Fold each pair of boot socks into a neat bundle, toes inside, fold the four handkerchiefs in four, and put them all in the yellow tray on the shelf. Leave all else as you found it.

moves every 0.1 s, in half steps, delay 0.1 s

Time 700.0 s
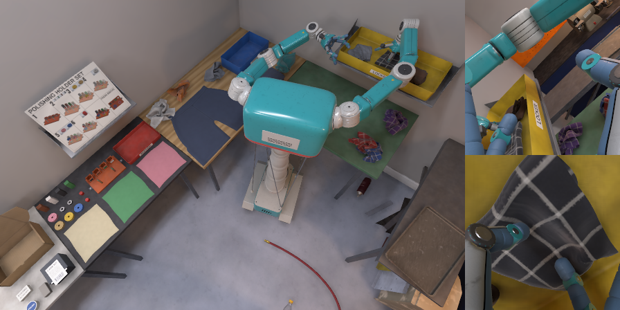C563 R712783539507600507566490575037t500475623i596500608m500526623r408500612e686744468 L629750525560500420420500440079t500546624i590500614m500454623r405500610e533772541

R483462479527500478500
R482472478526500480500
R482478482521498483500
R487486487514498488500
R491492491510500493500
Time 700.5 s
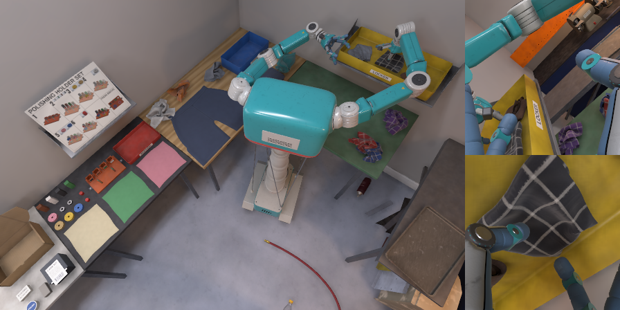C563 R708774535525593528561462569037t500475623i596500608m500525623r408500612e693740450 L629750524560500420420500440079t500546624i590500614m500454623r405500610e533772541

hold
R498496496
hold
hold
R496498496496500502500
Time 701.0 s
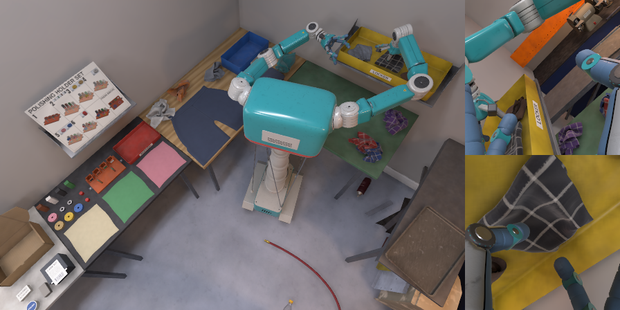C563 R707773534528590532560457568037t500475623i596500608m500525623r408500612e694740446 L629750525560500420420500440079t500546624i590500614m500454623r405500610e533772541

R493502490495498503500
R487510484490498507500
R484518477487500513500
R488528481487500513500
R492536488488500511500e500508504
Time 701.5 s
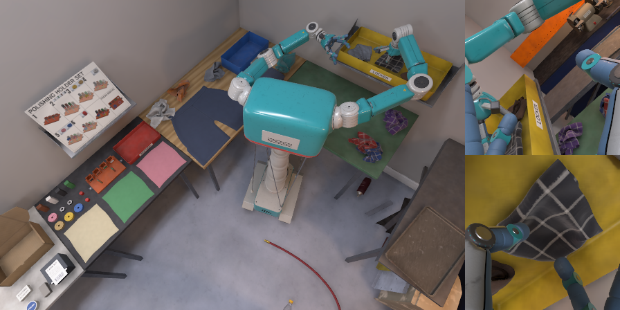C563 R705776531523594526562466571037t500475623i596500608m500525623r408500612e694741447 L629750525560500420420500440079t500546624i590500614m500454623r405500610e533772541

R495538494492500506500e500506504
R498534496496500502500
R498524496498500501500
R498514496
hold
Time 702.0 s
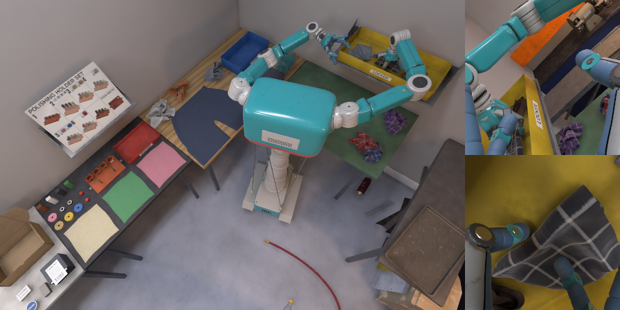C563 R704785530518597519563474573037t500475623i596500608m500525623r408500612e694743448 L629750525560500420420500440079t500546624i590500614m500454623r405500610e533772541

hold
hold
hold
hold
R499500498
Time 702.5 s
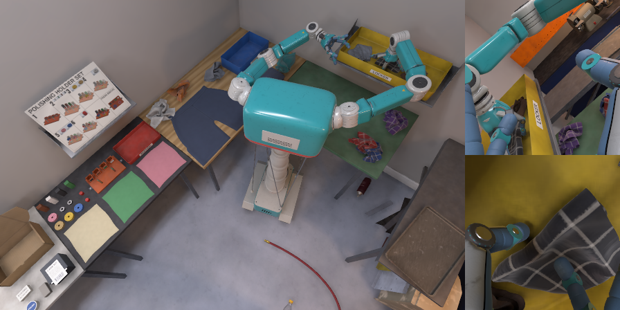C563 R704786530518597519563474573037t500475623i596500608m500525623r408500612e694743447 L629750525560500420420500440079t500546624i590500614m500454623r405500610e533772541

R499502498
R499504498
R499508498
R499510498501500502500
R499508498
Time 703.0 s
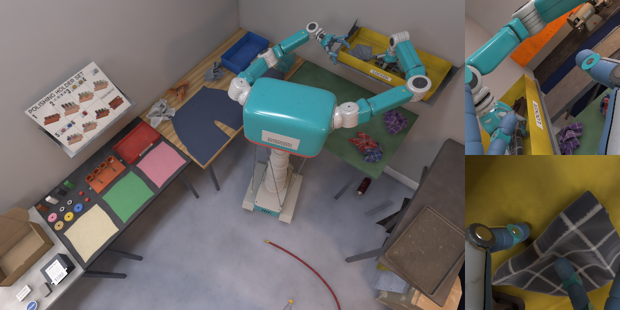C563 R704788530518597519563474573037t500475623i596500608m500525623r408500612e694744447 L629750525560500420420500440079t500546624i590500614m500454623r405500610e533772541

R501506497
R501504497
R499496498
hold
hold
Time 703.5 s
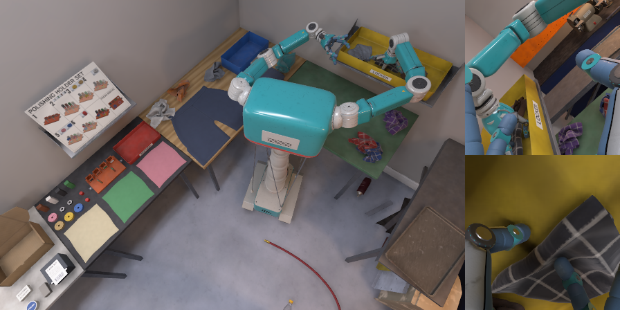C563 R704789530517597520564474573036t500476623i596500608m500525623r408500612e695744447 L629750525560500420420500440079t500546624i590500614m500454623r405500610e533772541

hold
hold
hold
R502498499t500504500m500495500
Rt500505500m500494500
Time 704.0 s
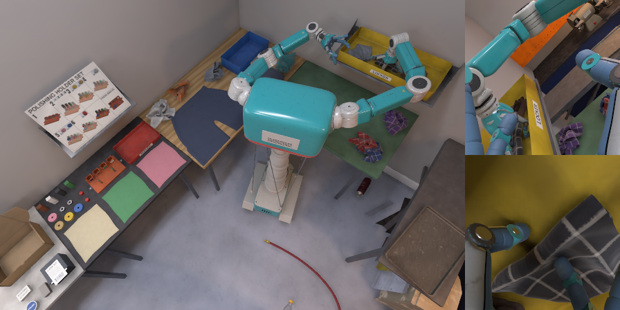C563 R704789530517597520564474573036t500475623i596500608m500525623r408500612e695744447 L629750525560500420420500440079t500546624i590500614m500454623r405500610e533772541

R503498501t500505500m500494500
R501496502498500501500t500505500m500494500
R501496502t500505500m500494500
Rt500505500m500494500
R502498499t500505500m500494500
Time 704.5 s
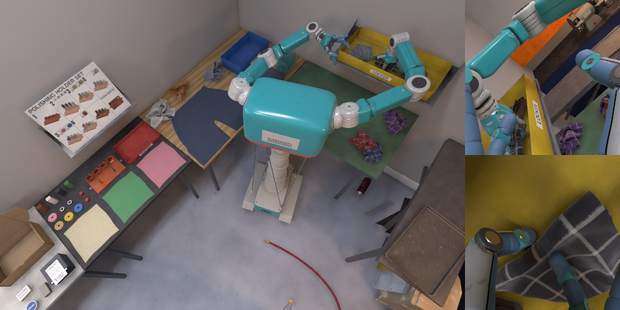C563 R704789531516597519564475573023t500482623i596500608m500518624r408500612e694745448 L629750525560500420420500440079t500546624i590500614m500454623r405500610e533772541

R503498501t500505500m500494499
Rt500505500m500493499
R501498502t500505500m500494500
R501498502t500505500m500495500
Rt500505500m500494500
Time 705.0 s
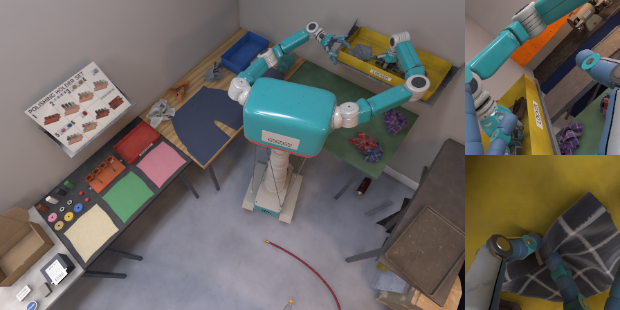C563 R705790531516597519564475573005t500491623i596500608m500509624r408500612e694745449 L629750525560500420420500440079t500546624i590500614m500454623r405500610e533772541

R503496501498500501500t500506499m500492501
R503498501t500507499m500492501
R501500502m500494499
R503500501t500509495i499500501m500484493r497500497
Rt500514491i495500504m500474486r499500499
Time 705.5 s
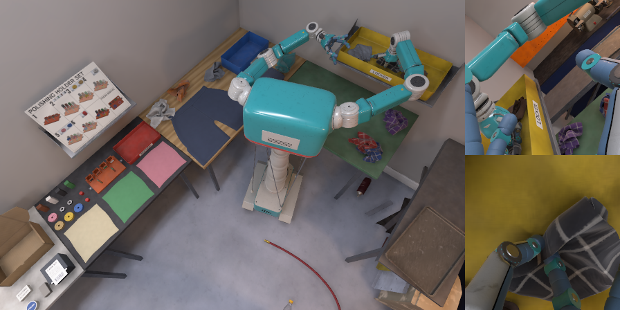C563 R706789532516597518564476573001t500494625i596500608m500508628r408500612e694745450 L629750525560500420420500440079t500546624i590500614m500454623r405500610e533772541

Rt500519488m500469482r502500502
R499500498i495500504r504500503
Ri495500504r504500503
Ri495500504r504500503
R499498498i494500504r504500503
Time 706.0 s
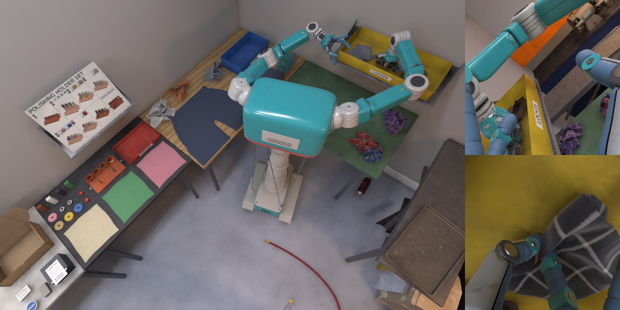C563 R706789532516597518564476573000t500492625i590500613m500506627r412500615e694745451 L629750525560500420420500440079t500546624i590500614m500454623r405500610e533772541

R500494500498500501500i494500504r503500502
R500484500497500504500i494500504
R503472501494500505500i494500503
R503464501492500506500
R501462502492500506500i497500502
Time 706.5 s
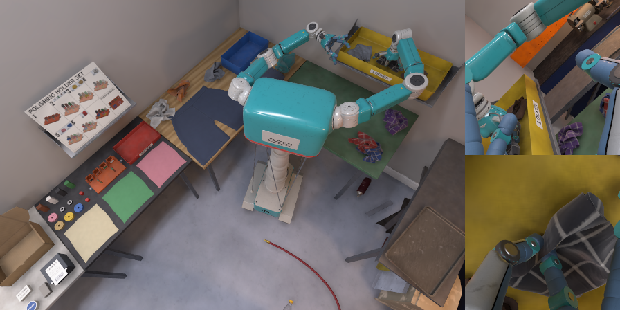C563 R706787533513598515564479574000t500492625i582500619m500506627r417500619e693744453 L629750525560500420420500440079t500546624i590500614m500454623r405500610e533772541

R501468502494500505500i496500502
R503476501
R502486499496500502500i498500501
R499492498498500501500i498500500
hold
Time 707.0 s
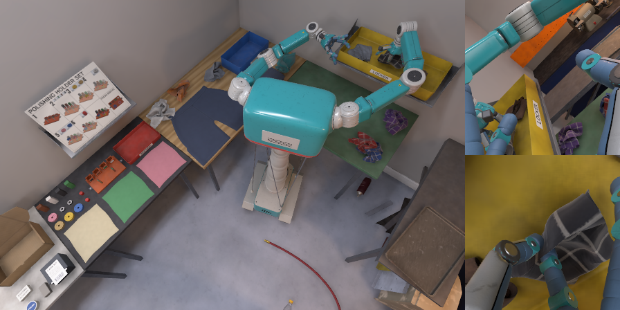C563 R707780533509599510565486575000t500492625i576500622m500506627r418500619e690742458 L629750525560500420420500440079t500546624i590500614m500454623r405500610e533772541

Ri499500500
hold
R501494497
R501490497
R498484496
R498476496498500501500
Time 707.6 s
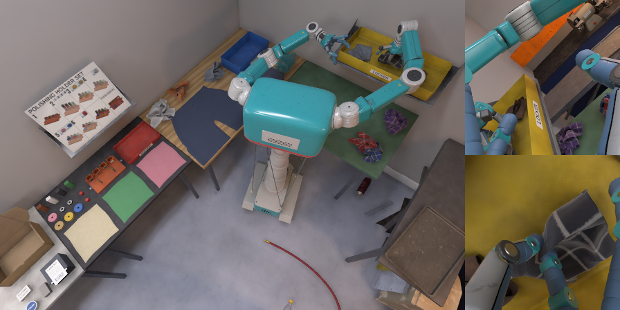C563 R707779533509599510565486575000t500492625i575500622m500506627r417500619e690742458 L629750525560500420420500440079t500546624i590500614m500454623r405500610e533772541

R497466495
R495458494499500503500
R494454492499500503500
R493454490496500502500
R492454488496500502500
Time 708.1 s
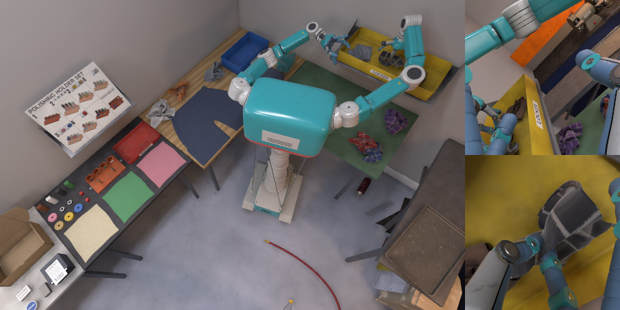C563 R706771532507599509565488575000t500492625i575500622m500506627r417500619e689738459 L629750525560500420420500440079t500546624i590500614m500454623r405500610e533772541

R489458488
R487458484498502501500
R486458480
R481458476e499478485
R478460473e502480477
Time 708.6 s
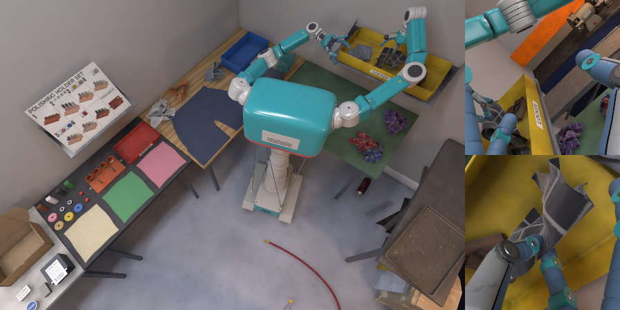C563 R704761529506600507566491575000t500492625i575500622m500506627r417500619e687734459 L629750525560500420420500440079t500546624i590500614m500454623r405500610e533772541

R476462470e504480476
R475466468e503478471
R472476467e504482469
R472486467499500503500e506490468
R472492467
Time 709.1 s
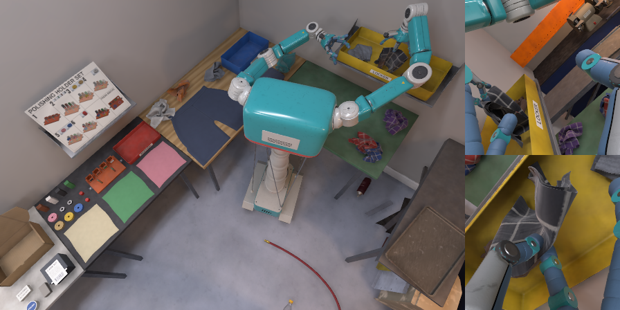C563 R698752522506600507566491575000t500492625i575500622m500506627r417500619e688728452 L629750525560500420420500440079t500546624i590500614m500454623r405500610e533772541

R471494465
R469496464
R468496463498500501500
R468496463
R470496463
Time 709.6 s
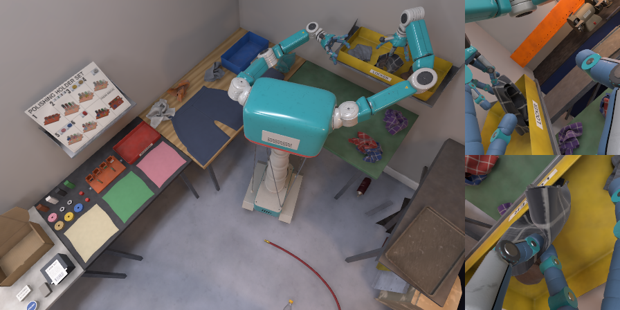C563 R689751512506600506566492575000t500492625i575500622m500506627r417500619e690728443 L629750525560500420420500440079t500546624i590500614m500454623r405500610e533772541

R470498463499500503500
R471502465496500504500
R473510469494500505500
R474516471496500504500
R477520471496500504500
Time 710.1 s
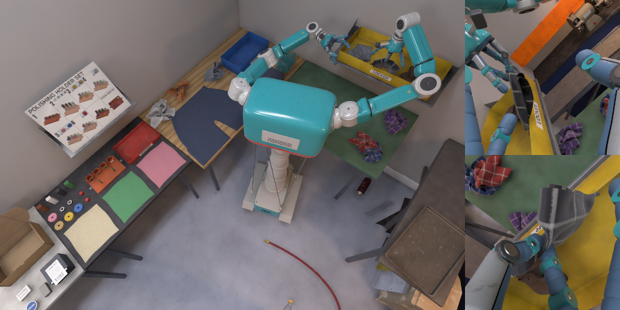C563 R682751504504600504566495575000t500492625i575500622m500506627r417500619e692728437 L629750525560500420420500440079t500546624i590500614m500454623r405500610e533772541

R481520476496500504500
R485516483497500504500
R490508489
R494504492498500501500
hold
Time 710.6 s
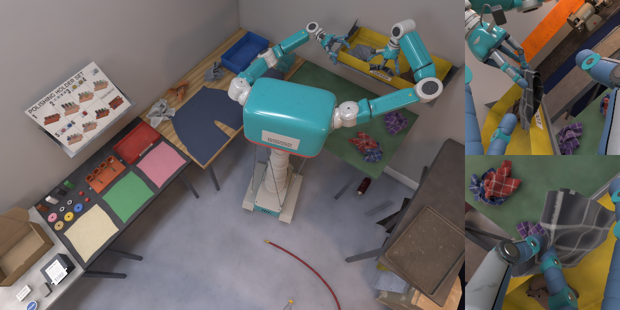C563 R677757499500600501566499575000t500492625i575500622m500506627r417500619e693729432 L629750525560500420420500440079t500546624i590500614m500454623r405500610e533772541

hold
hold
R497498495
R493500490
R485504483
R478506475
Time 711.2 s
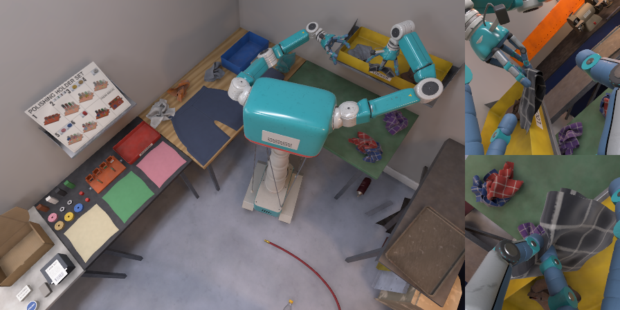C563 R676758497500600500566500575000t500492625i575500622m500506627r417500619e693730432 L629750525560500420420500440079t500546624i590500614m500454623r405500610e533772541

R477508471
R478508473
R483504479501500502500
R489502488
R495500494
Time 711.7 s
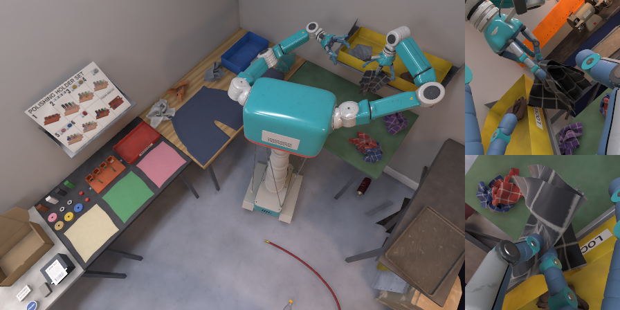C563 R670760492500600500566500575000t500492625i575500622m500506627r417500619e693730427 L629750525560500420420500440079t500546624i590500614m500454623r405500610e533772541

hold
hold
hold
hold
hold
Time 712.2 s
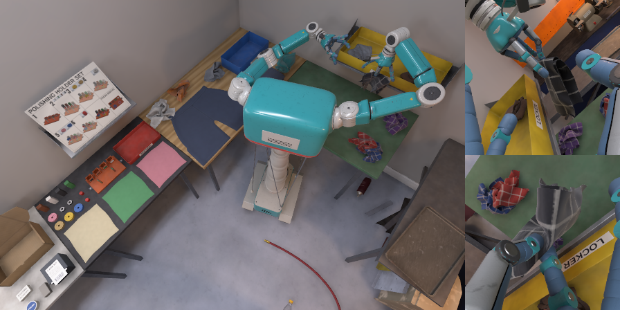C563 R670760491500600500566500575000t500492625i575500622m500506627r417500619e693730426 L629750525560500420420500440079t500546624i590500614m500454623r405500610e533772541

hold
hold
hold
hold
hold
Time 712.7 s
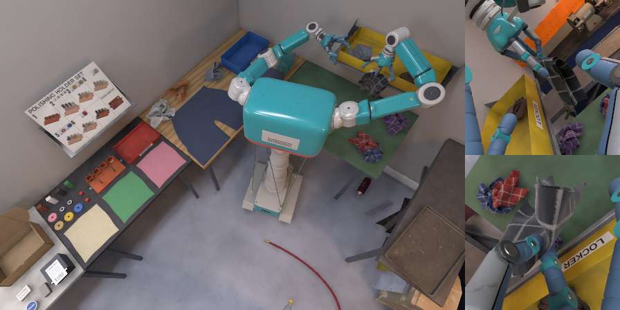C563 R670760491500600500566500575000t500492625i575500622m500506627r417500619e693730426 L629750525560500420420500440079t500546624i590500614m500454623r405500610e533772541

hold
hold
hold
hold
hold
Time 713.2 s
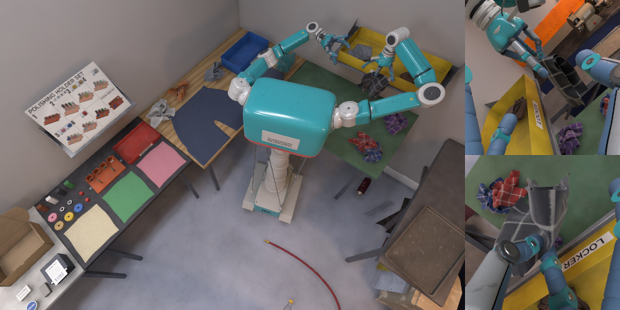C563 R670760491500600500566500575000t500492625i575500622m500506627r417500619e693730426 L629750525560500420420500440079t500546624i590500614m500454623r405500610e533772541

hold
hold
hold
hold
hold
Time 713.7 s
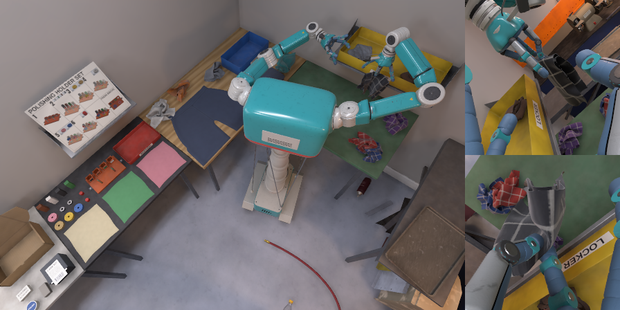C563 R670760491500600500566500575000t500492625i575500622m500506627r417500619e693730426 L629750525560500420420500440079t500546624i590500614m500454623r405500610e533772541

hold
R500496500
R504498503
R508498507
R511500512
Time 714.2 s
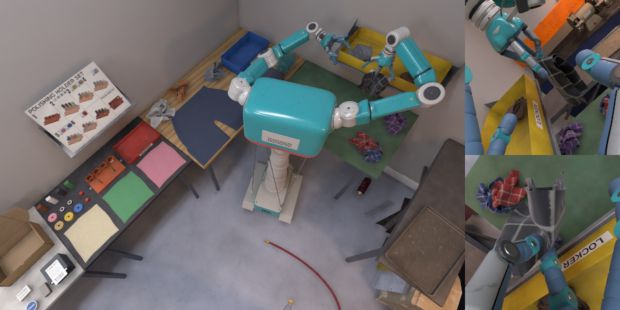C563 R670760491500600500566500575000t500492625i575500622m500506627r417500619e693730426 L629750525560500420420500440079t500546624i590500614m500454623r405500610e533772541

R515500517
R520500521
R521500523499498498500
R521502523e498498519
R521502523e497496517
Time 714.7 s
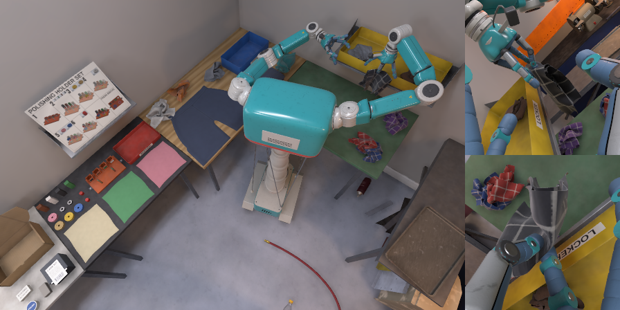C563 R675761497500600500566500576000t500492625i575500622m500506627r417500619e693731431 L629750525560500420420500440079t500546624i590500614m500454623r405500610e533772541

R522500525
R522500525
R521502523
R521504523
R521504523
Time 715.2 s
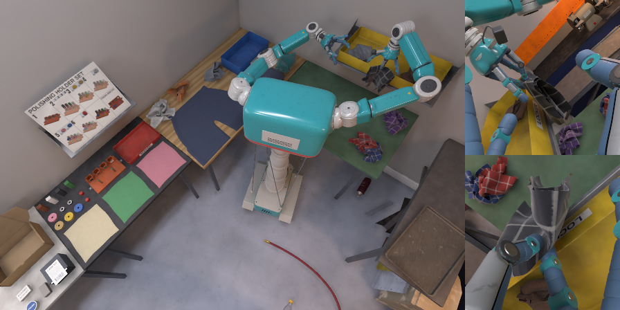C563 R681762504500600500565500576000t500492625i575500622m500506627r417500619e693731436 L629750525560500420420500440079t500546624i590500614m500454623r405500610e533772541

R521502523
R522504525
R521504523
R521506523
R520506521
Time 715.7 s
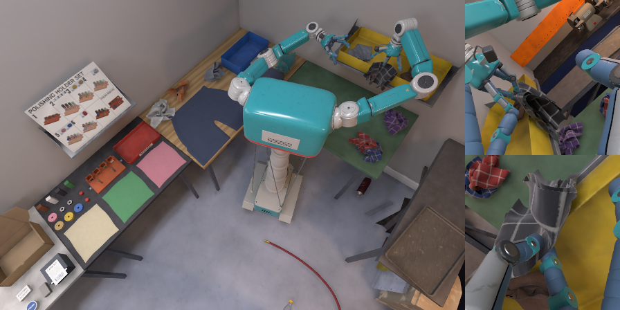C563 R687764511500600500565500576000t500492625i575500622m500506627r417500619e693732442 L629750525560500420420500440079t500546624i590500614m500454623r405500610e533772541

R520508521
R520508521
R520512521
R519514520
R519516520
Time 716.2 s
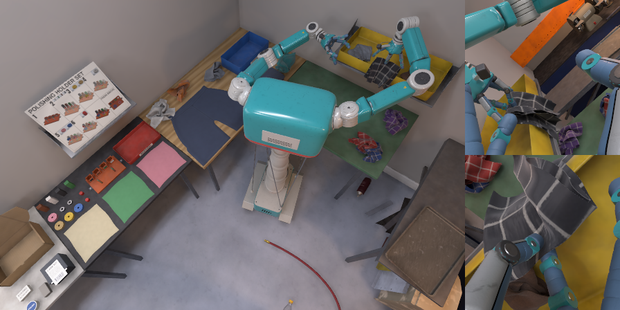C563 R693767517500600500565500576000t500492625i575500622m500506627r417500619e692734448 L629750525560500420420500440079t500546624i590500614m500454623r405500610e533772541

R517516521
R517516521
R518518518
R518518518
R515520517
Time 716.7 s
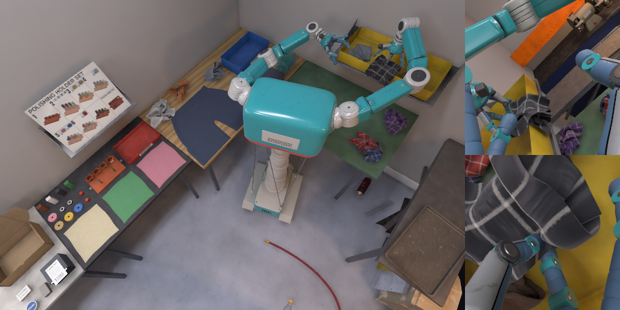C563 R698772523500600500565500576000t500492625i575500622m500506627r417500619e691737453 L629750525560500420420500440079t500546624i590500614m500454623r405500610e533772541

R515520517
R514522515
R516522514
R514522515
R515520517
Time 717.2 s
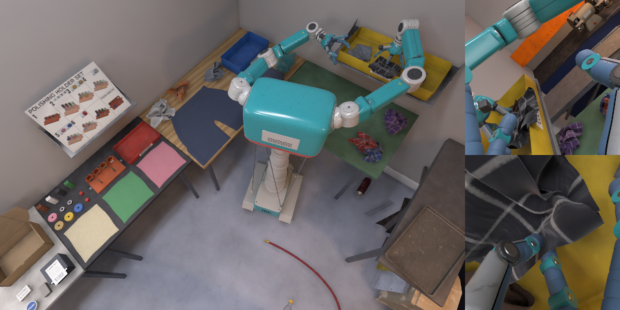C563 R702779528500600500565500576000t500492625i575500622m500506627r417500619e690740458 L629750525560500420420500440079t500546624i590500614m500454623r405500610e533772541

R515520517e491504522
R518520518501500497500
R516516519503500496500
R516516519
R519512520504500498500
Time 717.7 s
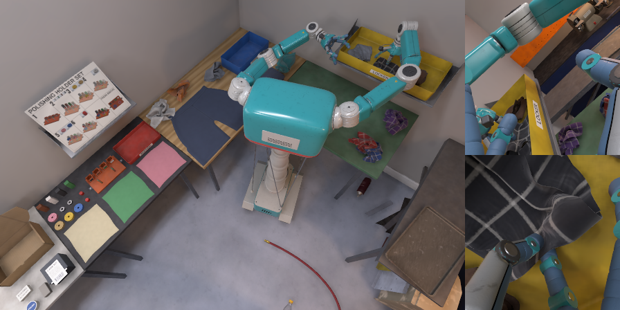C563 R707785533501600500565499576000t500492625i575500622m500506627r417500619e687742464 L629750525560500420420500440079t500546624i590500614m500454623r405500610e533772541

R519508520
R515504517
R512500514501500497500
R510498511
R505498506502500499500
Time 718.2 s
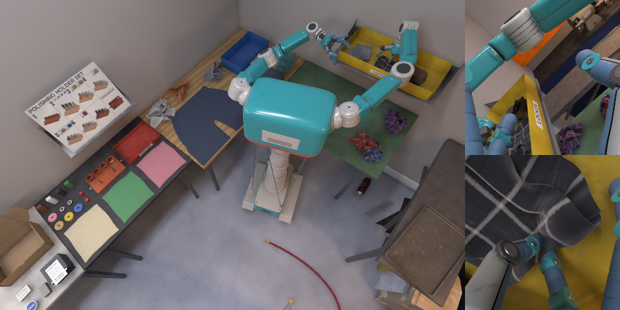C563 R711788538502600502566497575000t500492625i575500622m500506627r417500619e684744471 L629750525560500420420500440079t500546624i590500614m500454623r405500610e533772541

hold
hold
hold
R501496497502500499500t500517490i502500499m500473485r496500498
R501494497t500507494i510500495m500488492r493500495
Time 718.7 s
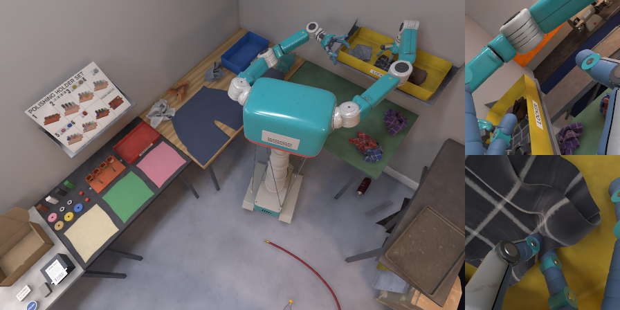C563 R712788540502600503565497575000t500492625i575500622m500506627r417500619e683744472 L629750525560500420420500440079t500546624i590500614m500454623r405500610e533772541

R501494497502500499500t500495497i513500493m500505496r490500492
R499494498t500490498i516500490m500513497r492500494
R499492498503500496500t500489499i513500491m500517497r493500494
Rt500493500m500512498r495500496
R501494497t500498500m500504499
